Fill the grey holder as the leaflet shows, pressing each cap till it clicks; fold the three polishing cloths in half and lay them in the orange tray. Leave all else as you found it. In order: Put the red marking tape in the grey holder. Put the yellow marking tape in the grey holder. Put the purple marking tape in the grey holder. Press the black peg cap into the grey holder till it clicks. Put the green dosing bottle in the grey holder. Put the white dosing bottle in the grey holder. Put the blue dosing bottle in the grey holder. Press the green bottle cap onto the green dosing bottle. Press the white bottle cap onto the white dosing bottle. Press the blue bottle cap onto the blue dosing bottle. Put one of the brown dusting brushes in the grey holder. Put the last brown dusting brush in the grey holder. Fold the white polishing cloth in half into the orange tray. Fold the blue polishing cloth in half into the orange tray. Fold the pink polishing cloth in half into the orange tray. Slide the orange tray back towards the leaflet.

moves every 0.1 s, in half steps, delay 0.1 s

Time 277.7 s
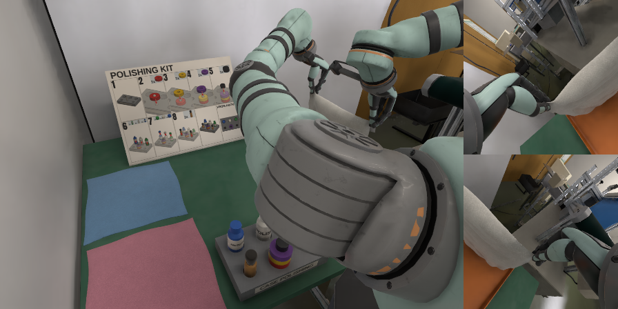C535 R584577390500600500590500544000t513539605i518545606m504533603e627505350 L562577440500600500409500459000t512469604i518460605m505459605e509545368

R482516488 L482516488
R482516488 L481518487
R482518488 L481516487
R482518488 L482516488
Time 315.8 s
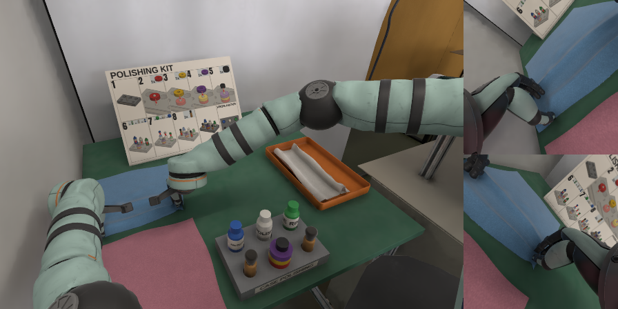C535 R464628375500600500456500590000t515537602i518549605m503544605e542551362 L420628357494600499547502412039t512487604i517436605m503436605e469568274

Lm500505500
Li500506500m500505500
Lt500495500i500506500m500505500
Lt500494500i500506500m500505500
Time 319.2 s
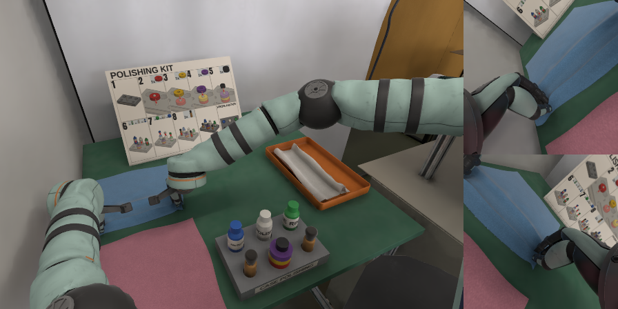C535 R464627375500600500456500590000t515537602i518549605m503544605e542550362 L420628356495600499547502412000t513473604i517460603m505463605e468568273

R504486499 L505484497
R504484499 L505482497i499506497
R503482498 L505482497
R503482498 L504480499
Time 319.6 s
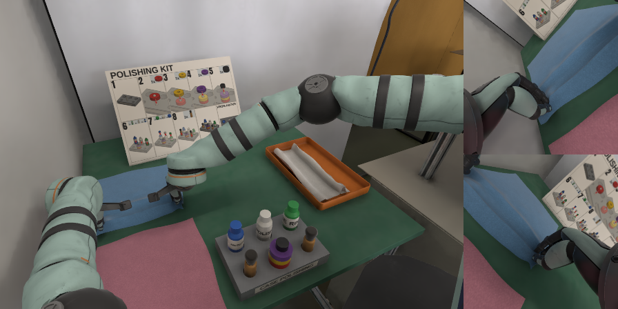C535 R464625375500600500456500590000t515537602i518549605m503544605e542548364 L420625356494600499547502412000t513472604i517460603m505463605e467567272

R504482499 L504480499
R503482500 L504482499
R503482500 L503482498
R504486499 L503484498
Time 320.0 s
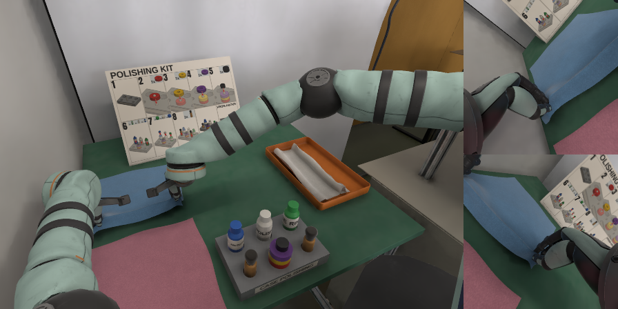C535 R464621375500600500456500590000t515537602i518549605m503544605e542545364 L420622356494600499548502412000t513472604i516460603m505463605e466565271

R504490499 L503488498
hold
hold
R503496498
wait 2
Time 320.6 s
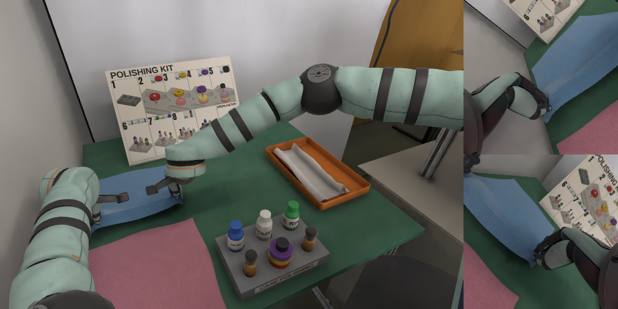C535 R464620375500600500456500590000t515537602i518549605m503544605e542544365 L420621356494600499547502412000t513472604i516460603m505463605e466565271

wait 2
R503494500 L504494499
R504490502 L504490499
R502486503 L506484501
R502480503 L504478502
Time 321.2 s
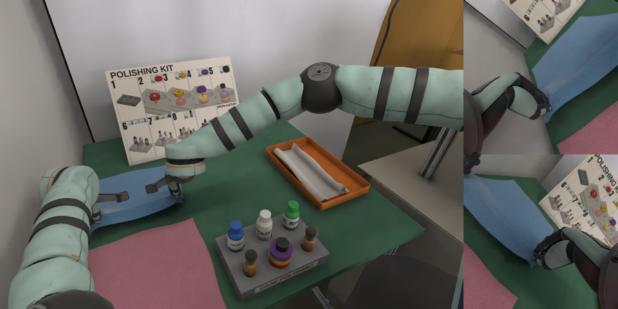C535 R464618376500600500456500590000t515537602i518549605m503544605e543543365 L420619357494600499547502412000t513472604i516460603m505463605e465565271

R503474505 L502472503
R502468506 L502466506
R501462509 L503462508
R502458510 L503458508
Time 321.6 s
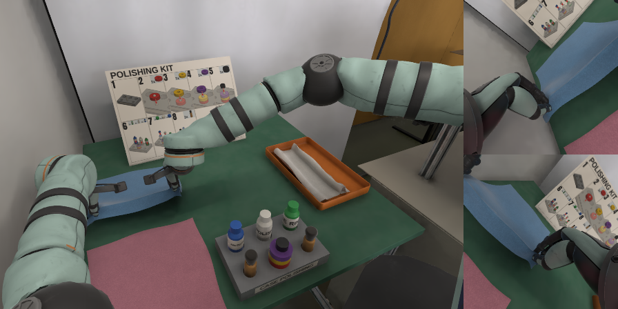C535 R464613377500600500456500590000t515537602i518549605m503544605e543539366 L420613358494600500547502412000t513472604i516460603m505463605e465562272

R501454509 L503452508
R501452509 L501448509
R501450509 L501448509e502470513
R503450508 L503448508e499470513
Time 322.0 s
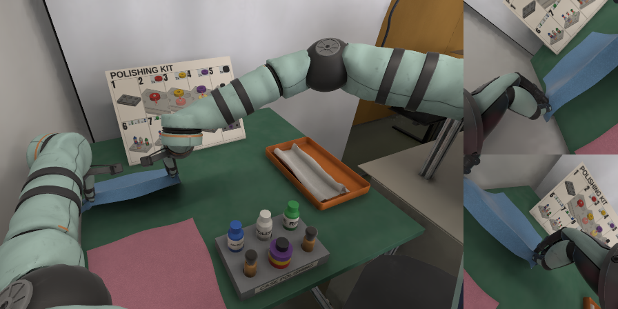C535 R463601379500600500456500590000t515537602i518549605m503544605e544532368 L419601361494600500548502412000t513472604i516460603m505463605e464556273

R503450508 L503448505e501474512
R503450508 L503450505500498500500
R503448505 L503448505
R503450505 L507450503
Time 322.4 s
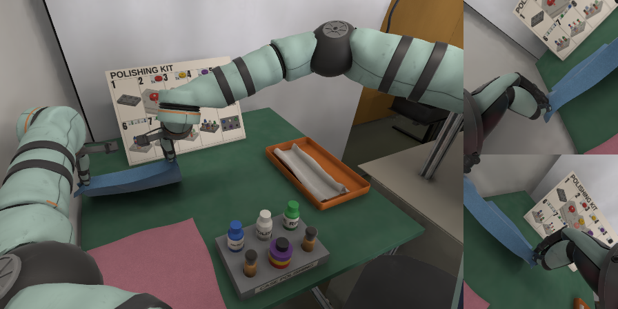C535 R463591381500600500456500590000t515537602i518549605m503544605e546526369 L419591362494600500548502412000t513472604i516460603m505463605e463551274

R502448503 L506448501
R504450502 L503448500
R506450501 L504448502
R506450501 L506452501
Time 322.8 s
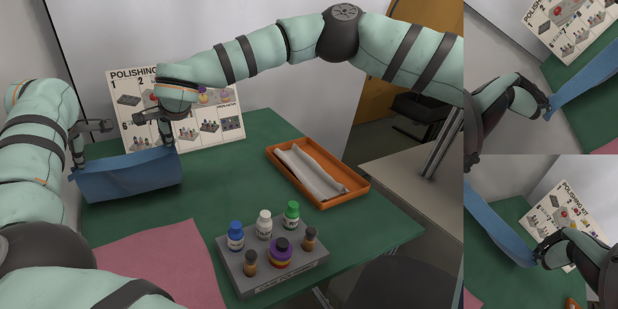C535 R463580382500600500456500590000t515537602i518549605m503544605e547519369 L420580363494600500548502412000t513472604i516460603m505463605e463545275

R505454504 L506454501
R504458502 L506456501
R504462502 L506460501
R504462502 L504464499
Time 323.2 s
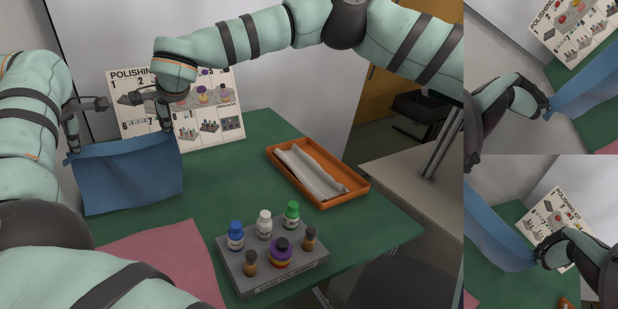C535 R464571382500600500456500590000t515537602i518549605m503544605e549515369 L420572363494600500548502412000t513472604i516460603m505463605e464541277

R504468502 L506466501
R504472502 L504470499
R504474499 L504474499
R504478499 L504478499
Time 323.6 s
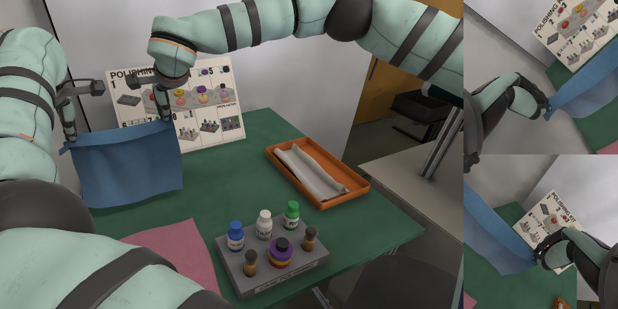C535 R464566383500600500456500590000t515537602i518549605m503544605e549512368 L420567364495600500548502412000t513472604i516460603m505463605e464537278

R503482500 L504482499
R503484500 L504484499
R504488499 L504488499
R504492499 L503492498
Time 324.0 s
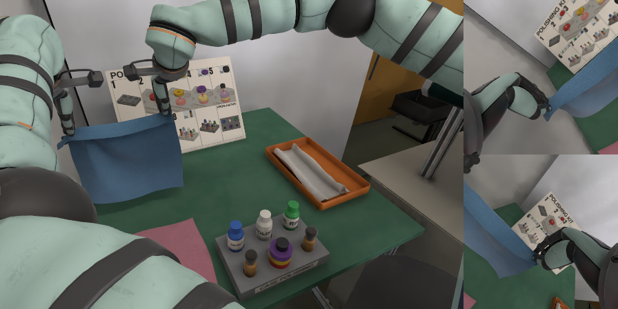C535 R464564383500600500456500590000t515537602i518549605m503544605e550510368 L420564364494600500548502412000t513472604i516460603m505463605e465536279

L505494497
hold
hold
hold
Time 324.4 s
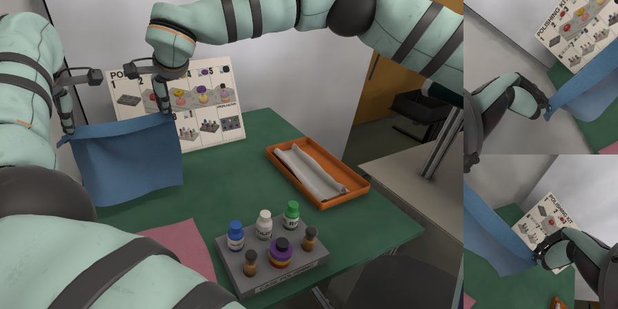C535 R464563383500600500456500590000t515537602i518549605m503544605e550510368 L420563364494600500548502412000t513472604i516460603m505463605e465536279

hold
hold
hold
hold
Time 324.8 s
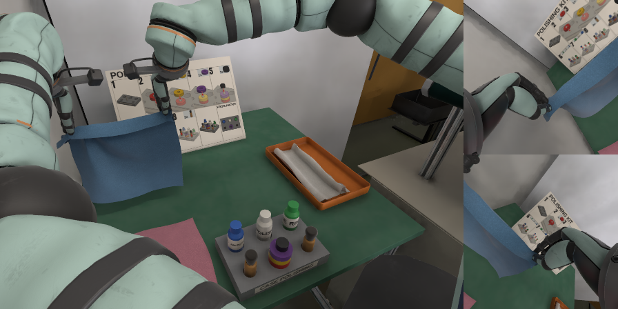C535 R464564383500600500456500590000t515537602i518549605m503544605e550510368 L420563364494600500548502412000t513472604i516460603m505463605e465536279

hold
hold
hold
hold
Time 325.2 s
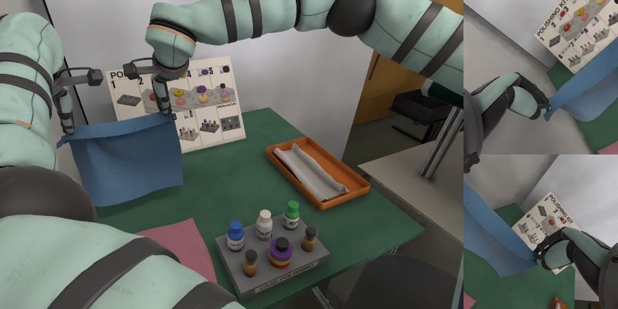C535 R464564383500600500456500590000t515537602i518549605m503544605e550510368 L420563364494600500548502412000t513472604i516460603m505463605e465536279

hold
hold
hold
hold
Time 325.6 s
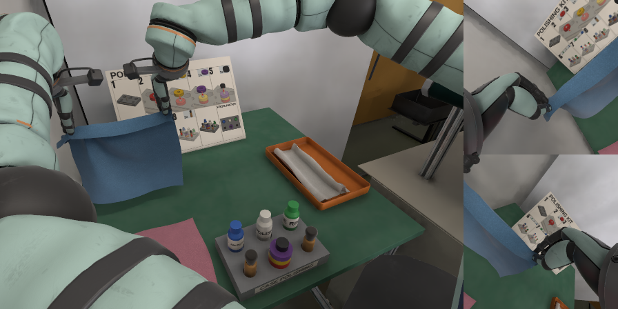C535 R464564383500600500456500590000t515537602i518549605m503544605e550510368 L420563364494600500548502412000t513472604i516460603m505463605e465536279

hold
hold
hold
B500500496
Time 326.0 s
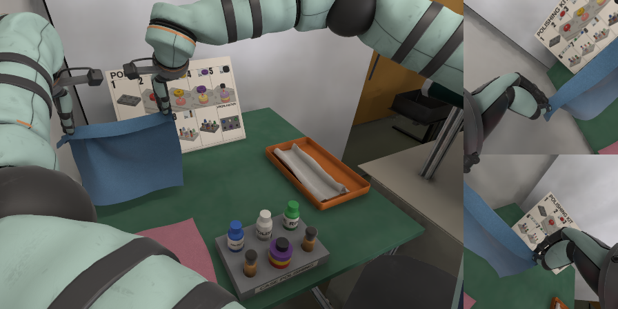C535 R464564383500600500457500590000t515537602i518549605m503544605e550510368 L420563364494600500548502412000t513472604i516460603m505463605e465536279

B500500487
L504496499 B500501477
B500501467
B500501458
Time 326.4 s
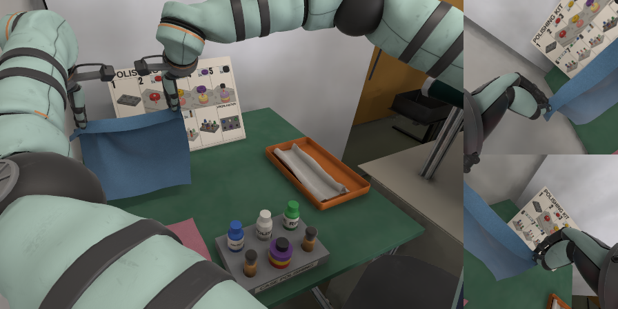C535 R471564390500600500463500593000t515537602i518549605m503544605e556510369 L426563374495600500542502409000t513472604i516460603m505463605e466536287

B501501450
B501502443
B500502436
B500502431
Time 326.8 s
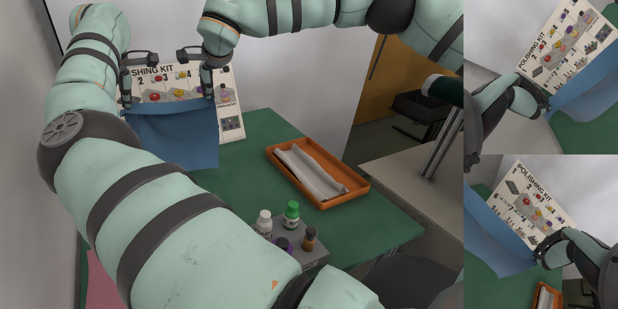C535 R493564407500600500479500598000t515537602i518549605m503544605e573510372 L446564399495600501526502403000t513472604i516460603m505463605e470536306

B501502427
B501502424
B501502422
B501502421
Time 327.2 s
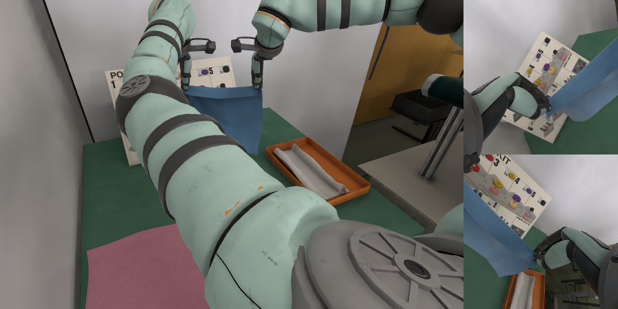C535 R527564424500600500503500600000t515537602i518549605m503544605e596510371 L479564427495600502503502400000t514471604i516460602m505466603e480536331

B500502423
B500502426
B501502429
B501502433
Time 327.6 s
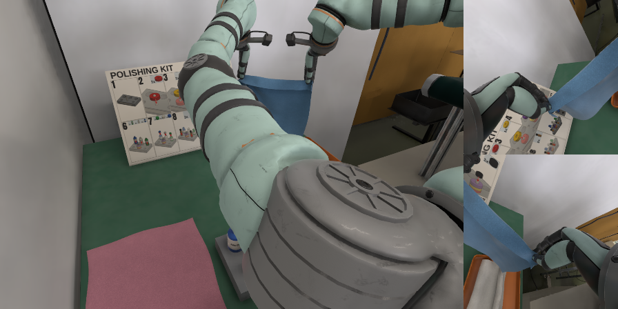C535 R567563432500600500528500596000t515537602i518549605m503544605e618510364 L522563447495600503477502403000t514470603i516459603m504467603e496536352

B500501439
B500501446
B501502455
B500501463
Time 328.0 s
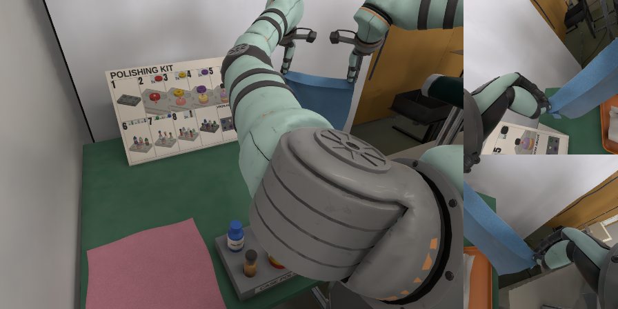C535 R592563432500600500543500590000t515537602i518549605m503544605e632510356 L550563454496600504462502407000t514470603i516459603m504467603e510536365

B500500472
B500501482
B500501492
hold
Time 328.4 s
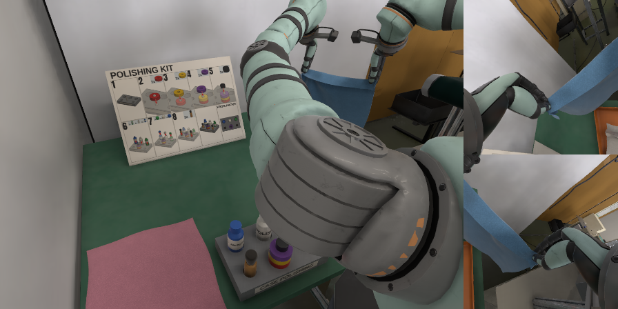C535 R599564431500600500547500588000t515537602i518549605m503544605e637510352 L558563455496600504458502409000t514469603i516458603m504467603e516536369

hold
hold
hold
hold
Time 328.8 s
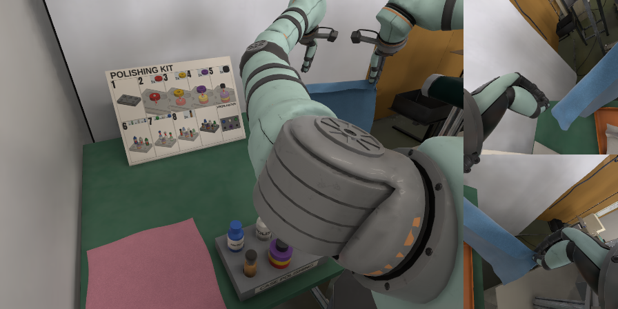C535 R599564431500600500547500588000t515537602i518549605m503544605e637510353 L558563455496600504458502409000t514466602i516459603m504468602e516536369

hold
Lt498501503i502498503m499493503
Lt498500503i502499503m499491503
Lt498499502i501501501
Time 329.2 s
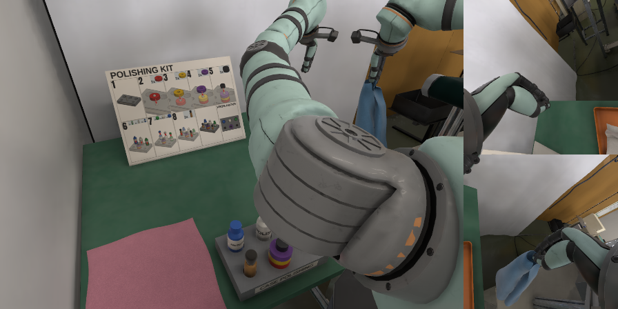C535 R599564431500600500547500588000t515537602i518549605m503544605e637510353 L558563455496600504458502409000t514467604i518456606m504463604e516536369

Lt499497500
Lt500493498i499506498m500500499
Lt501488495i499509496m500503498
Lt500493497i500506498m500501499
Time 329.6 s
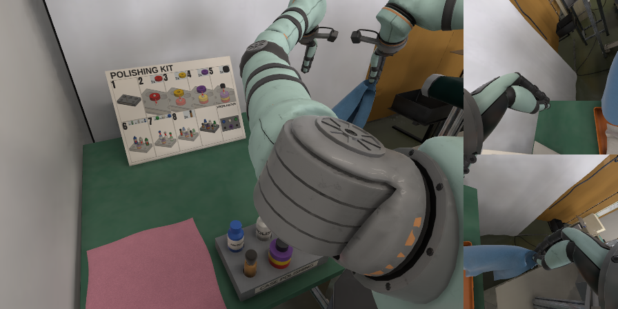C535 R599564431500600500547500588000t515537602i518549605m503544605e637510353 L558563455496600504458502409000t513465604i518458605m504460604e516536369

Re502514506 Lt500497499i500503499
Re506526508 Le508498501
Re509532509
Re507534510
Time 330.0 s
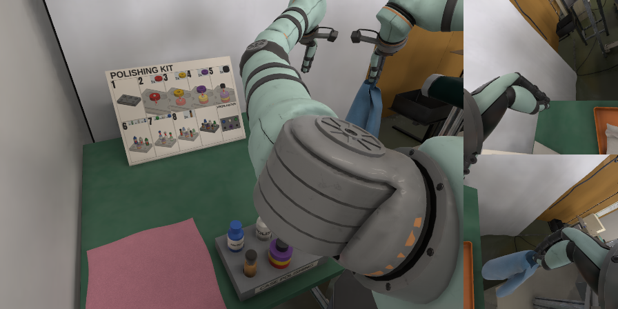C535 R599563431500600500547500588000t515537602i518549605m503544605e639514354 L558563455496600504458502409000t512466604i518458605m503460604e516535368

R501496494 L500496493
R499500491500502500500 L499498491500502500500
R494494487500504500500 L498494490500504500500
R490496482500506500500 L496496488500506500500
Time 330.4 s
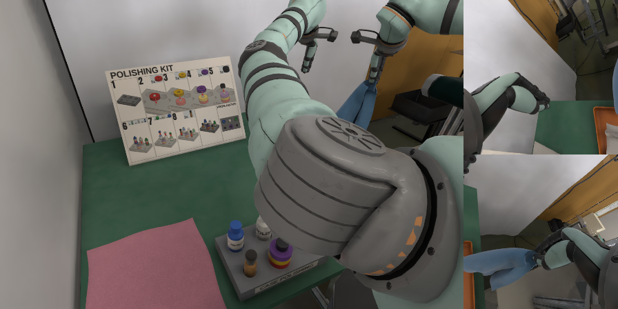C535 R598563429500600500549500587000t515537602i518549605m503544605e640515354 L557563454496600504456502410000t512466605i518458605m503460604e514536368

R487496478500506500500 L497496485500506500500
R484496474500508500500 L495496482500508500500
R482496471500510500500 L493496480500510500500
R477496464500512500500 L492498479500512500500
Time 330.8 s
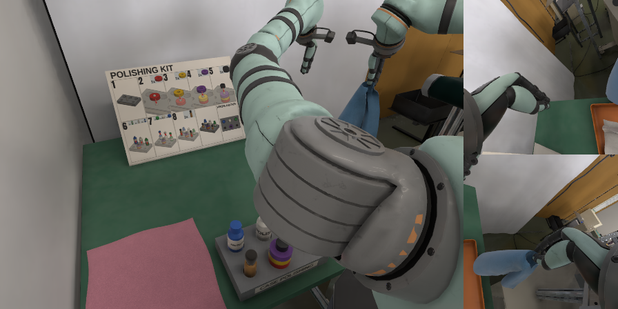C535 R594563424500600500555500584000t515537602i518549605m503544605e638513354 L556563451497600505450502413000t512466605i518458605m503460604e509537368

R474496460500514500500 L491496477500514500500
R470496457500514500500 L492496474500516500500
R469496456500516500500 L490494472500516500500
R469496453500516500500 L491496470498516501500t500497498
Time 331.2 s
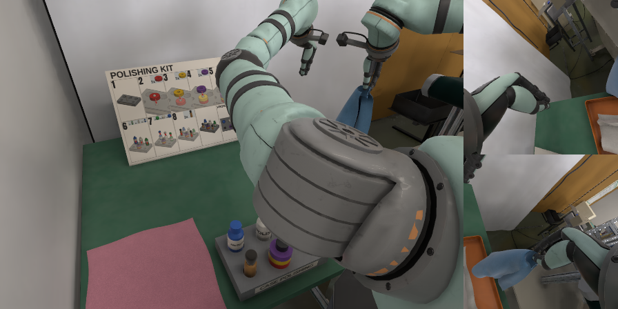C535 R587563415500600501564500577000t515537602i518549605m503544605e634510352 L554563446497600505440502420000t512466604i518458605m503460604e503539367

R468496451498516501500 L491496470498516501500i500502499
R469496453497516500500 L489494471499516498500
R469494453499516498500 L489496471499516498500
R469496453500516500500 L490496472500516500500
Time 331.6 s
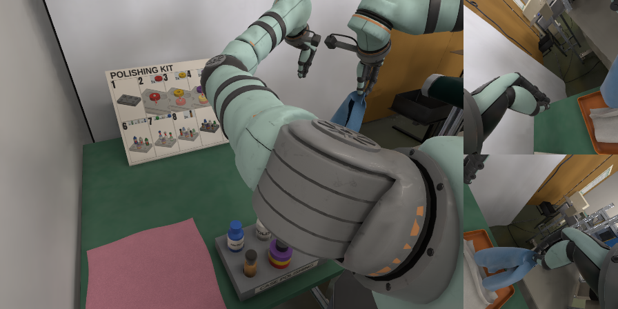C535 R580563405500600500573500568000t515537602i518549605m503544605e628507351 L551563440498600506431502428000t512467604i518460605m503460604e496541365

R471496455500516500500 L492496474500516500500
R472496456498516501500 L492496474498516501500
R474496460498514501500 L493496476498514501500
R476496463500514500500 L494496477500514500500
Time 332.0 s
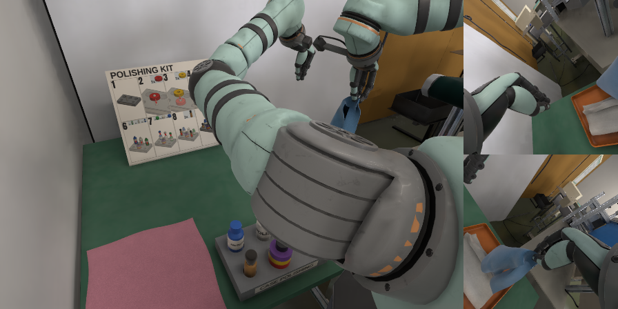C535 R573563396500600500581500559000t515537602i518549605m503543605e621505349 L549563435498600506423502437000t512467604i518460605m503460604e492543363

R477496464500512500500 L495496479500514500500
R479496466500510500500 L493496480498510501500t500496499
R482496471500510500500 L495496482498510501500
R485496472498510501500 L497496482500510500500
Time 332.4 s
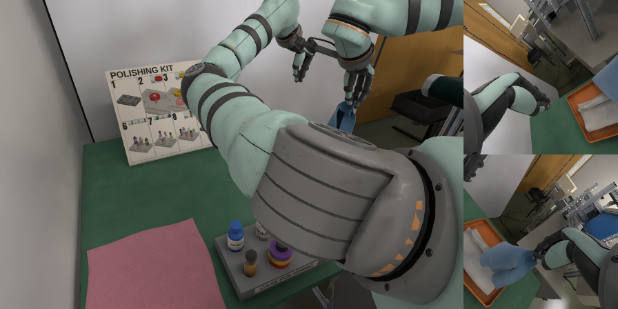C535 R568563390500600501585500553000t515537602i518549605m503543605e616504347 L547563432498600506418502443000t512467604i518460605m503460604e489543362

R487496475498508501500 L497496485500508500500
R488498479500506500500 L497496485499506498500t500497499
R490498482500506500500 L496496488500506500500i500499500
R493496483500506500500 L498496490500506500500
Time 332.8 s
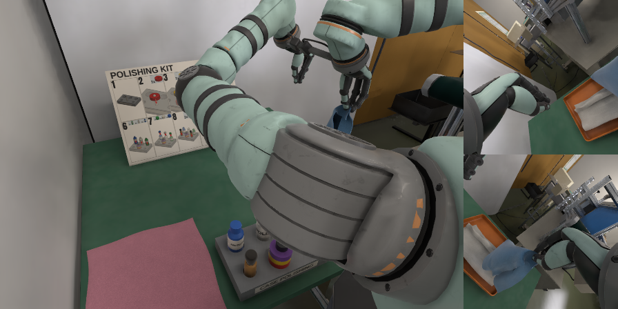C535 R565563385500600500588500548000t515537602i518549605m503543605e613504346 L546563429499600506415502448000t512467604i518460605m503460604e487544360

R494496485500504500500e492512503 L500496490500504500500
R495496489500504500500
R498498494 L501498494500502500500
R501498494
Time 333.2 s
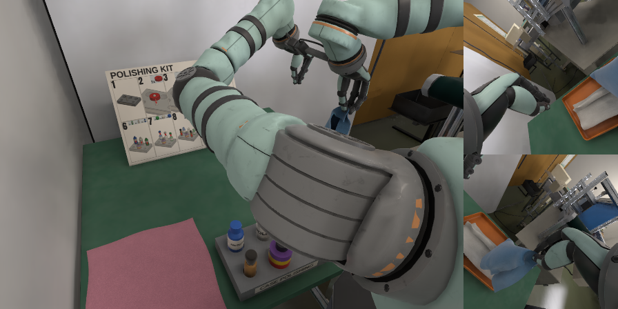C535 R564563383500600500589500546000t515537602i518549605m503543605e611505346 L546563428499600506414502450000t512467604i518460605m503460604e486544360

hold
R502496496
hold
hold
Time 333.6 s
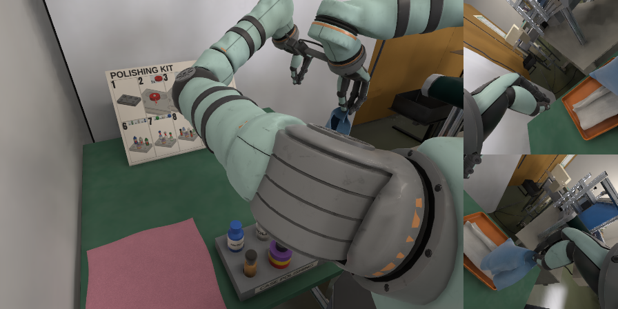C535 R564563383500600500589500546000t515537602i518549605m503543605e611505346 L546563428499600506414502450000t512467604i518460605m503460604e486544360

hold
hold
R503498498 L503496498
R505498497
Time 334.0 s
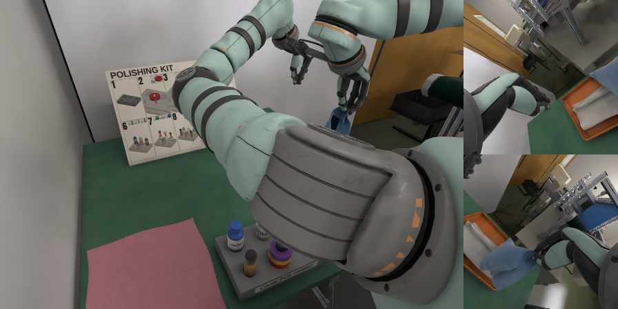C535 R564563383500600500589500546000t515537602i518549605m503543605e611505346 L546563428499600506414502450000t512467604i518460605m503460604e486544360

L503496498
hold
hold
hold
hold
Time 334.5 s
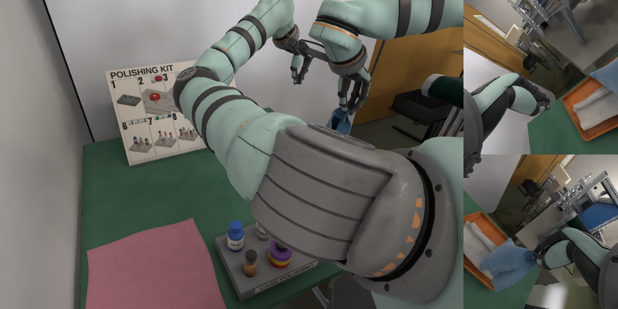C535 R564563383500600500589500546000t515537602i518549605m503543605e612505346 L546563428499600506414502450000t512467604i518460605m503460604e486544360

hold
R504494499 L503496498t500500499i501496501m500496501
R504490499 L503496500t500512501i502485503m500486502
R506486501 L504496502498498501500t500524501i503472502m499476503
R507480503500498500500 L503498505498496501500t500524500i501471500m500477500
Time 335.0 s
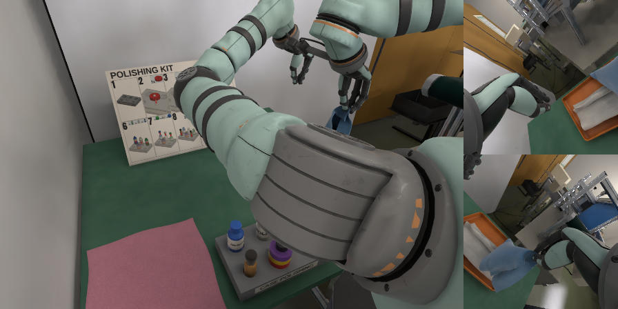C535 R565561384500600500589500546000t515537602i518549605m503543605e612504346 L546563429499600505414502449017t512477605i520448608m503447606e487544361

R510474503 L506498508501494502500i499480498
R511468505500498500500 L505498511501492502500m501491499
R513462505500496500500 L505498511500490500500i499497499
R515458507500496500500 L508498514500490500500t501501500m500497500
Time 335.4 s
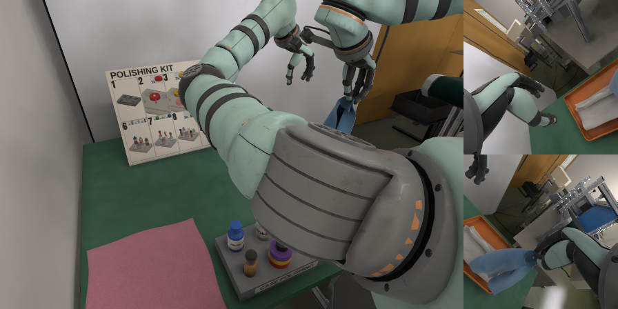C535 R567554386500600500588500548000t515537602i518549605m503543605e614500344 L547563432498600505418501443051t512493604i519429606m504430606e489544362

R518454512500496500500 L508498519501488502500i499500500
R521450517500494500500 L509498520500488503500t501499501i499501500
R529452524500494500500 L511498522498488501500
R536458531500494500500 L512498524500486500500t500499500
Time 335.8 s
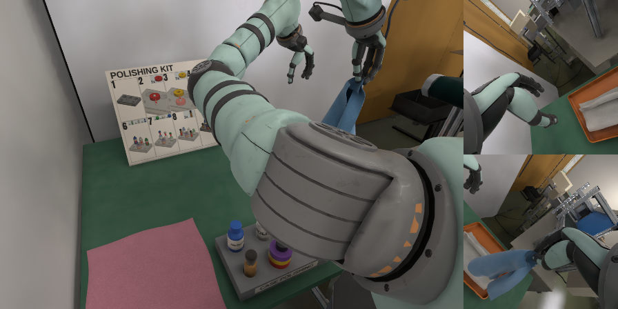C535 R572544391500600499586500552000t515537602i518549605m503543605e617495342 L549563438497600503423500436050t513493605i518429606m503430605e494542364

R541468537500490500500 L513500522501484502500
R543478541502484499500 L514498520501484502500
R544488542503484500500e539512517 L513498515503486500500
R545494544501486502500 L512498514503488500500
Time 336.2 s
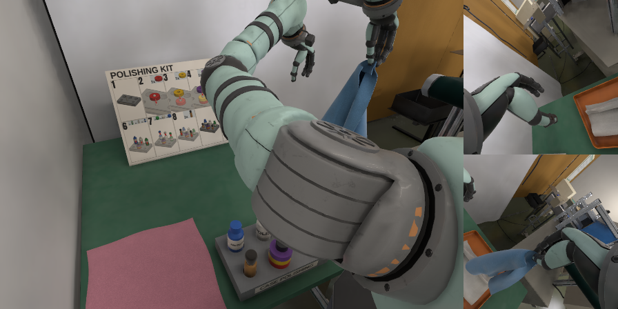C535 R580540399500600500580500560000t515537602i518549605m503543605e624494343 L551564442496600503430500428050t513492604i518429606m503430605e499541365

R547496545500486500500 L511498516500488500500
R545494544502486499500 L513498515500488500500
R544494542503486500500 L512498514501488502500
R544494542501486502500 L514498512503488500500
